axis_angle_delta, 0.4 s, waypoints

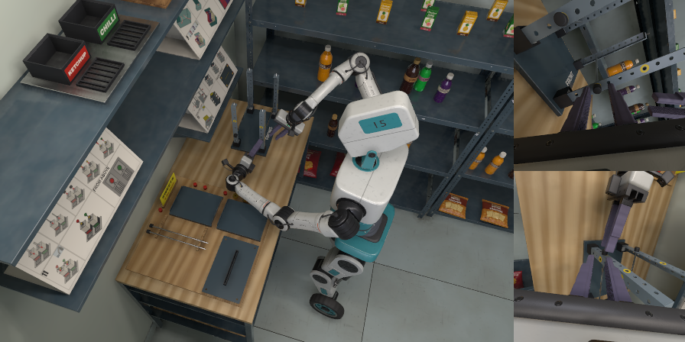R 504 -114 215, 47 2 -88, 88 12 47, 22. L 578 -98 119, 0 -100 -5, -25 -5 97, 34. Base. Camera 10 977 1727, 26 -48 -83, -88 -47 -1

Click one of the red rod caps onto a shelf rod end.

right position: 3.1 8.9 -6.0; rotation: 0.95 0.13 -0.29 24.8; gripper: 2.6
left position: 3.5 9.1 8.3; rotation: -0.69 0.57 -0.44 0.1
base: 0.0 0.0 0.0
